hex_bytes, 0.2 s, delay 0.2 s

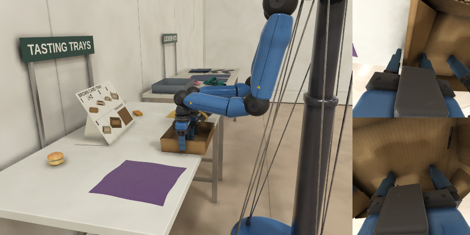R 75 516 1409, -1 100 0, 25 0 97, 94. L 23 495 1230, 2 100 6, 25 -6 97, 52. Base. Camera 531, -1 28 96, 100 2 0

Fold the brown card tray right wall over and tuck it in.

8008008008008008000007FD7DF8118137E87FAC9D800800800
